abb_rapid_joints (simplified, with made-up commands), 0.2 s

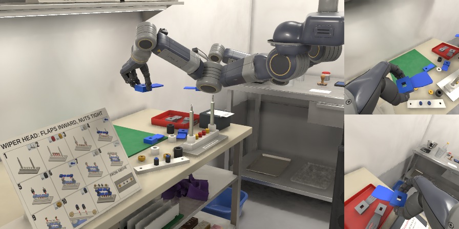R joints 33 64 -59 66 14 -86 98, 681 -333 1073, 36 10 -93, 29 -96 0, 38, tips 15 19 124, 23 72 126, 7 72 126, -10 42 56, -22 42 51. L joints -6 76 55 80 -19 -116 -40, 571 292 1203, -4 -37 -93, -99 14 -1, 39, tips 14 -16 124, 23 -69 125, 6 -71 126, -10 -43 56, -22 -42 51. Torso joints 697. Base. Camera -305 1421 1509, 53 -80 -28, -83 -55 0
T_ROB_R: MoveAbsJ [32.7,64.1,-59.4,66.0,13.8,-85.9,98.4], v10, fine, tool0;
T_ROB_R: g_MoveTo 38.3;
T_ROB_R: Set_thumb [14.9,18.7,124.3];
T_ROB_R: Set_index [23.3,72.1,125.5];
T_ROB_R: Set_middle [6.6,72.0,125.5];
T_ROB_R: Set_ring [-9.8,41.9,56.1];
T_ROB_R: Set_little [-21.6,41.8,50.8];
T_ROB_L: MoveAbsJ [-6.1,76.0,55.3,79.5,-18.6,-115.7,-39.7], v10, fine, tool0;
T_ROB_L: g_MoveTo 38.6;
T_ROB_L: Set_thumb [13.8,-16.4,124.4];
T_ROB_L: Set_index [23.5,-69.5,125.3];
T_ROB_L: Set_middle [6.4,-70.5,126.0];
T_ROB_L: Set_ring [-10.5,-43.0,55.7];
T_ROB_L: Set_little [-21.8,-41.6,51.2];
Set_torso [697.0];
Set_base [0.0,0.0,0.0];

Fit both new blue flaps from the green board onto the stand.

T_ROB_R: MoveAbsJ [37.1,61.8,-60.5,74.6,16.6,-84.9,91.8], v200, fine, tool0;
T_ROB_R: g_MoveTo 23.5;
T_ROB_R: Set_thumb [15.9,33.3,121.8];
T_ROB_R: Set_index [22.9,65.6,124.3];
T_ROB_R: Set_middle [6.1,64.3,123.4];
T_ROB_R: Set_ring [-10.3,41.4,56.7];
T_ROB_R: Set_little [-21.0,41.3,51.1];
T_ROB_L: MoveAbsJ [-12.6,72.9,55.6,85.7,-19.0,-114.9,-37.4], v200, fine, tool0;
T_ROB_L: g_MoveTo 23.8;
T_ROB_L: Set_thumb [14.8,-29.2,122.5];
T_ROB_L: Set_index [22.7,-62.2,123.6];
T_ROB_L: Set_middle [6.1,-65.7,124.7];
T_ROB_L: Set_ring [-10.7,-43.4,55.4];
T_ROB_L: Set_little [-21.4,-41.5,51.2];
Set_base [-0.1,0.0,0.0];
